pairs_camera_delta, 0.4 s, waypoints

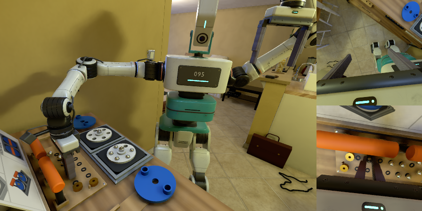R -319 244 537, -7 93 37, -74 -29 60, 18. L 417 -160 540, -7 93 37, -100 -7 0, 128. Base. Camera 1272, 7 -93 -37

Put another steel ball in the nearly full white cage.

R: position x=+2 y=-19 z=-6 grip=-6 | base forward=+0 left=+0 turn_left=+0.0
